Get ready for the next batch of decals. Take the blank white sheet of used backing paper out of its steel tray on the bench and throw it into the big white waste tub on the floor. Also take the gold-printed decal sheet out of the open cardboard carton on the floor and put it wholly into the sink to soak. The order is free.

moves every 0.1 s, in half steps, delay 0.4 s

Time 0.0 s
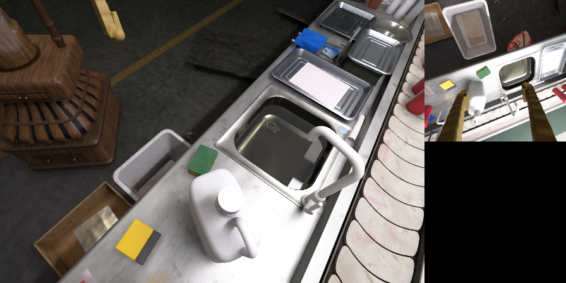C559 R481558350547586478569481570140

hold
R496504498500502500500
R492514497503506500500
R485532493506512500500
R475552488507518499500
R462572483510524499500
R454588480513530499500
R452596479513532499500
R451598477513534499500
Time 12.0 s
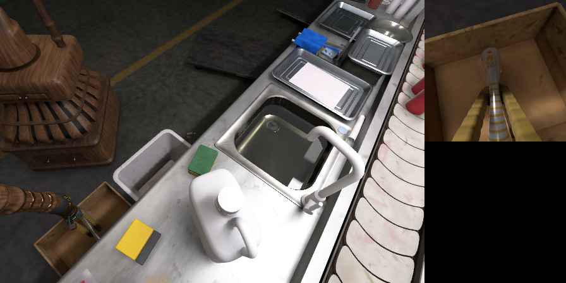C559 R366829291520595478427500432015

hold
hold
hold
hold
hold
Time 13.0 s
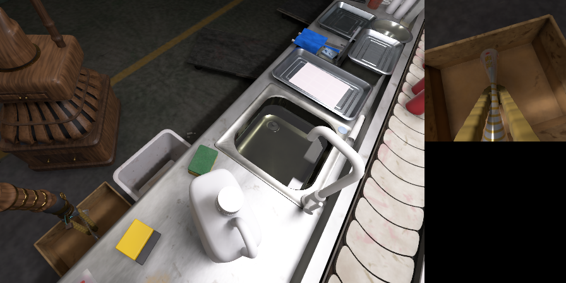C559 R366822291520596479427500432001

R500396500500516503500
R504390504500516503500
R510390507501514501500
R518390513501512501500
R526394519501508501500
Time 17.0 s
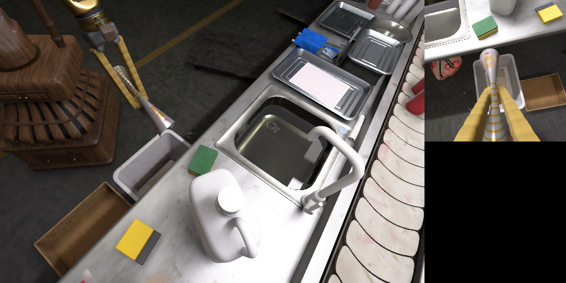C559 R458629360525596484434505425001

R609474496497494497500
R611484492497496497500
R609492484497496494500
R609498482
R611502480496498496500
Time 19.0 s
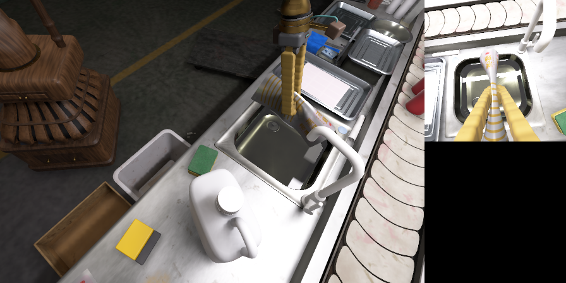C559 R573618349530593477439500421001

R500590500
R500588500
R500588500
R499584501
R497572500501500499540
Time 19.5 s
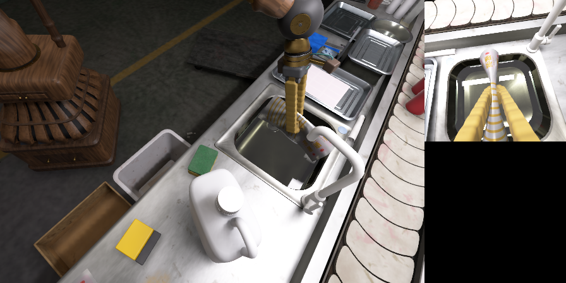C559 R582640347531592475439499421001

R500552500501500499540
R500532500500500500540
R499512501500500500540
R500502500500500500540
R500498500500500500540
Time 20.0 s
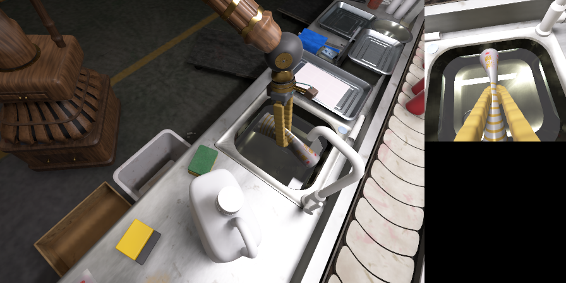C559 R582662347531592476439500421001

R500498500500500500540
R500500500500500500540
R500500500500500500540
R500498500500500500540
R500498500500500500540
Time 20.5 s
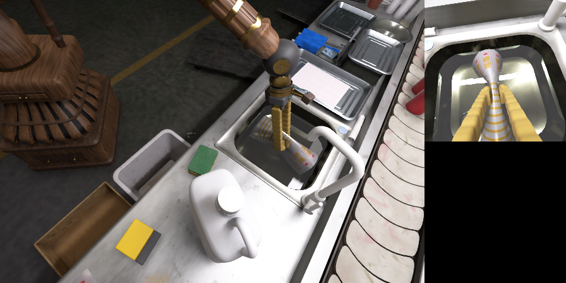C559 R582665347531592475439500421023

R499498501500500500540
R499500501500500500540
R500498500500500500540
R500500500500500500539
hold
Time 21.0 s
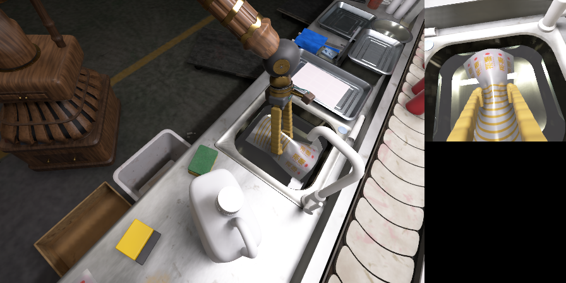C559 R582665347531592475439500421067

hold
R500488500
R500476500
R500454500
R499436499
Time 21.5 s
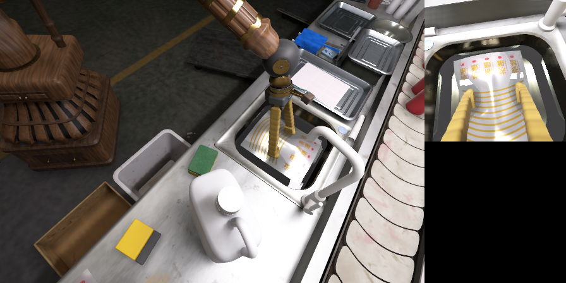C559 R582665347531592475439500421112

R500412500
R501402504
R511394514500498500500
R519402529500496500500
R534416550500490500500
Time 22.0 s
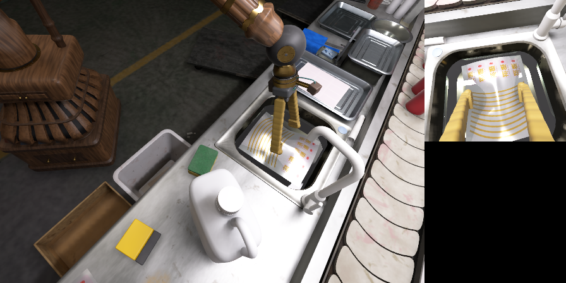C559 R582653347532592475439500421120

R545434568500484500500
R552464581500480500500
R557484589500478500500
R561498591500478500500
R561502594500478497500
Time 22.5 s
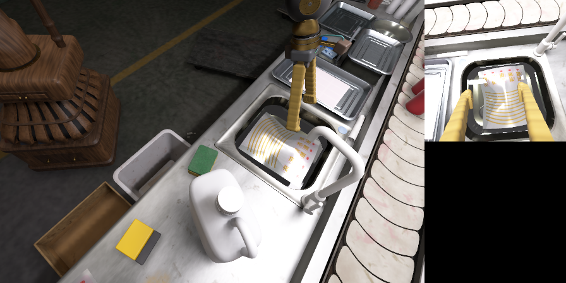C559 R587628356533592477443500418120

R560506592500478497500
R561504591500478497500
R561508591501478499500
R560504592502478496500
R558506591502480496500
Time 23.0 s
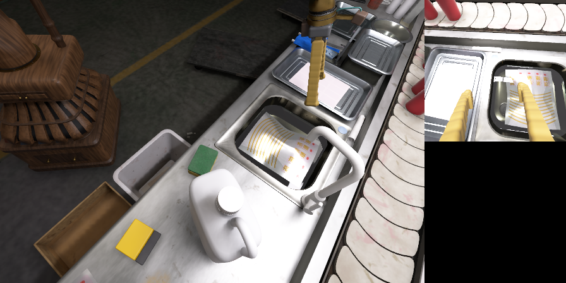C559 R603625380537592483460499408120

R559504588500480497500
R550506576500482497500
R541504560502486496500
R530500543502490496500
R518502525500494497500
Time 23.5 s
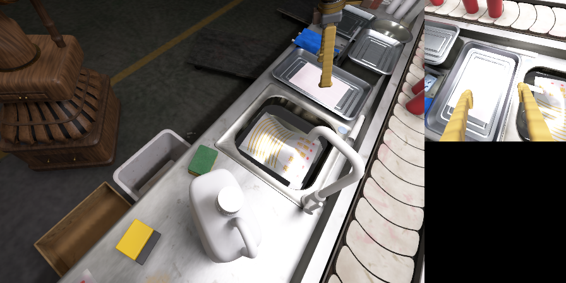C559 R619626405540591491479500402120

R507500510501496499500
hold
hold
hold
R503506500
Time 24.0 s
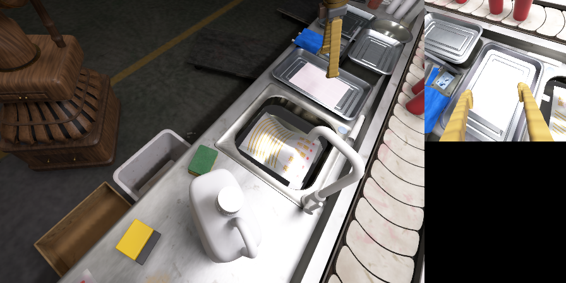C559 R627628417542591495489500401120

R504516499
R507534499
R511548497
R513564496
R513566496499500499500
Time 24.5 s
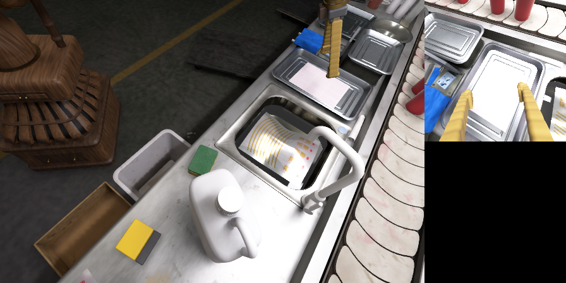C559 R627628418542591496489500401120

R511558497
R510544499
R507526499
R504520499
R501514499
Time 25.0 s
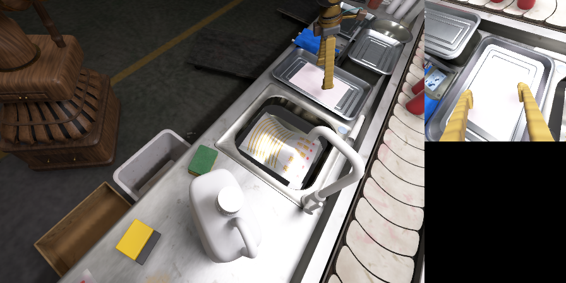C559 R630643417542591495489500401120

R500512500500500500490
R499506501
R497506500500500500490
R497504500
R497504500500500500490
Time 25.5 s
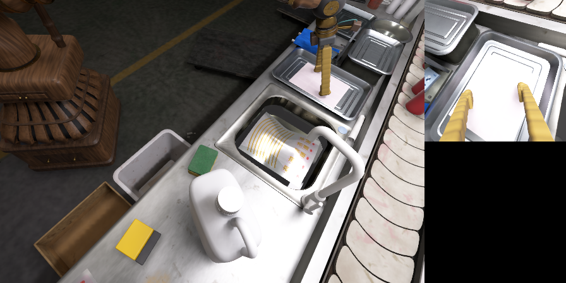C559 R632650416543590495489500401120

R497506500500500500490
R497506500500500500490
R496504501500500500490
R496504501500500500490
R497504500500500500490
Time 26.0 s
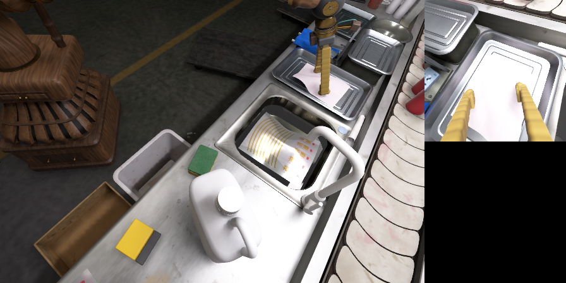C559 R631650417543590495489500401110

R497504500500500500490
R497504500500500500490
R500504500500500500490
R500504500499500501490
R500504500499500501490
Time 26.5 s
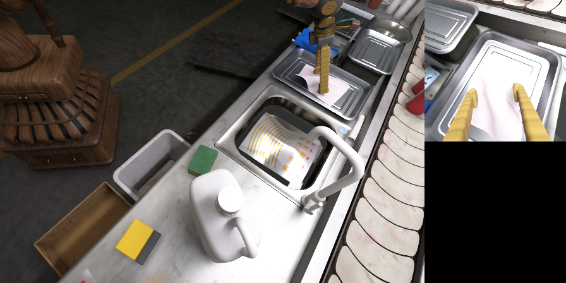C559 R631649417543590495489500401092

R500504500500500500490
R499504499500500500490
R499506499500500500490
R500506500500500500490
R500506500500500500490
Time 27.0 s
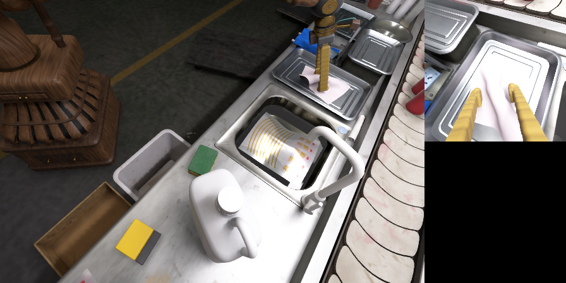C559 R631649417543590495489500401069

R499506501499500501490
R500506500499500501490
R500506500500500500490
R499506499500500500490
R500506500500500500490
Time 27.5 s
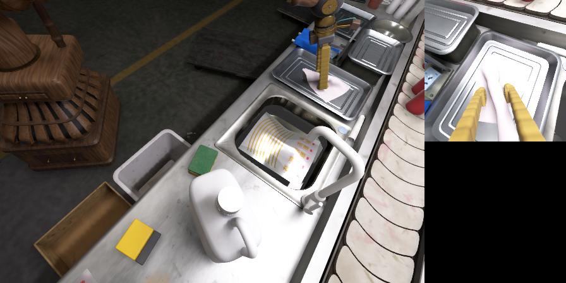C559 R631649417543590495489500401046

R500506500500500500490
R500506500500500500490
R500506500500500500490
R500506500500502500490
R499500499500502500493
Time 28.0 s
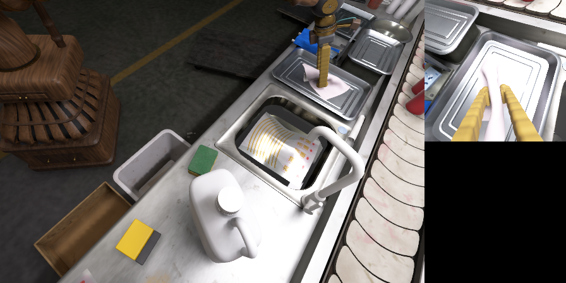C559 R631649417543590495489500401024

R499492501500500500494
R500482500
R499474501
R496466498
R493458501
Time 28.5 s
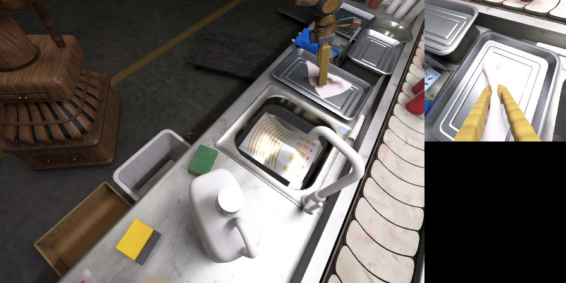C559 R631648417543590495489500401007

R487442501
R483428502
R483422502
R486436502500500503500
R490452501
